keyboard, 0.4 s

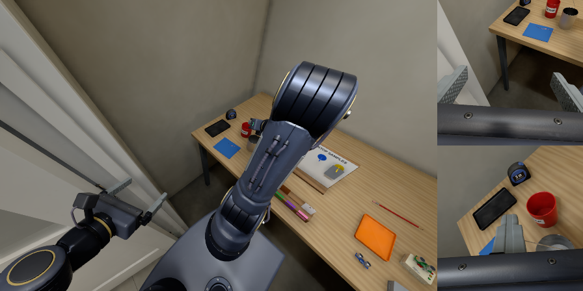R 162 494 548, -33 53 78, 93 35 16, 0. L -213 408 166, 25 50 83, 93 10 -35, 110. Camera 688, 0 78 63, 100 0 0

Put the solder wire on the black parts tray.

R> a1 r12
